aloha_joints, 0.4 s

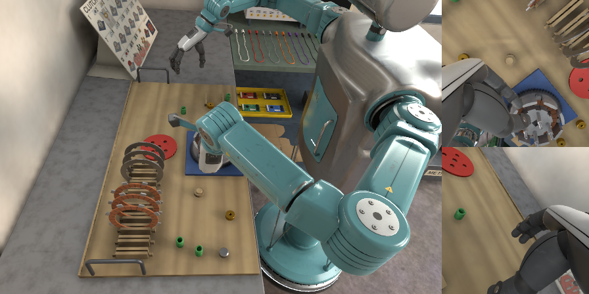R joints 97 66 -86 111 76 -58 24, 535 -270 971, 0 0 -100, 91 42 0, 79, tips 15 0 124, 24 94 125, 6 94 125. L joints 105 56 -91 108 110 -71 144, 482 147 1006, 5 -89 -45, 6 -45 89, 4, tips 15 -34 124, 15 -61 125, 6 -44 74. Torso joints 261. Base. Camera 508 676 1552, -8 -69 -72, -100 4 8
[1.825, 0.982, -1.589, 1.893, 1.920, -1.246, 2.515, 0.04, 0.015, -0.034, 0.124, 0.015, -0.061, 0.125, 0.006, -0.044, 0.074, 1.701, 1.147, -1.505, 1.930, 1.325, -1.006, 0.411, 0.82, 0.015, 0.000, 0.124, 0.024, 0.094, 0.125, 0.006, 0.094, 0.125, 0.261, 0.000, 0.000, 0.000]

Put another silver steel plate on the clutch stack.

[1.939, 0.777, -1.647, 1.749, 1.768, -1.450, 2.616, 0.04, 0.015, -0.034, 0.124, 0.015, -0.061, 0.125, 0.006, -0.044, 0.074, 1.701, 1.148, -1.504, 1.930, 1.325, -1.005, 0.411, 0.82, 0.015, 0.000, 0.124, 0.024, 0.094, 0.126, 0.006, 0.094, 0.125, 0.261, 0.000, 0.000, 0.000]
